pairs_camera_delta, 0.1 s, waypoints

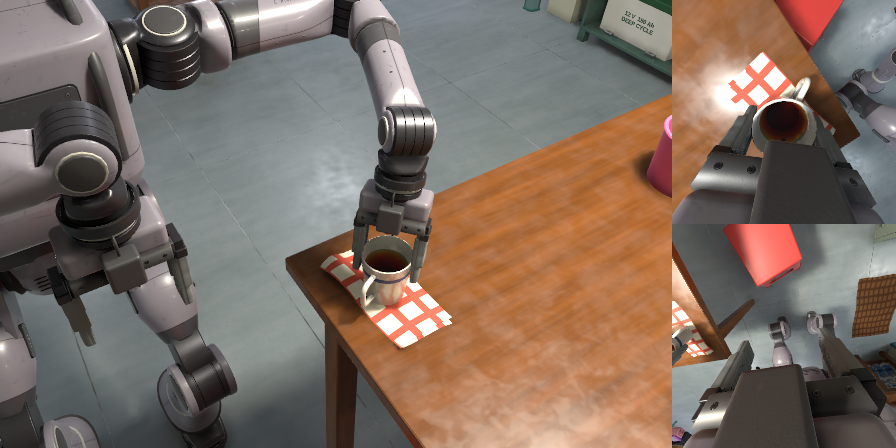R -210 88 640, 0 71 70, -86 36 -37, 94. L 74 60 894, -8 86 50, -95 -21 21, 74. Camera 735, 0 -71 -70

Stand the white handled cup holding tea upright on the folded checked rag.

R: position x=+0 y=+0 z=+0 | L: position x=+1 y=+3 z=+3 rotation rx=+0.1 ry=-0.1 rz=+0.1 grip=-12
